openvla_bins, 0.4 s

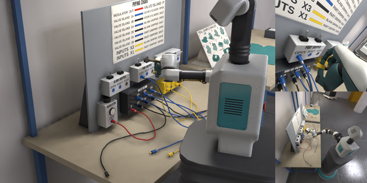R 97 -93 1990, -18 66 73, -1 -74 67, 2, tips 18 35 105, 20 58 108, 7 46 62, -10 44 55, -23 43 50. Base. Camera 963, -1 -92 -40

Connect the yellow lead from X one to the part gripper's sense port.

145 119 148 103 161 169 0 128 125 130 127 131 131 128 128 128 128 128 128 129 127 128 128 128 128
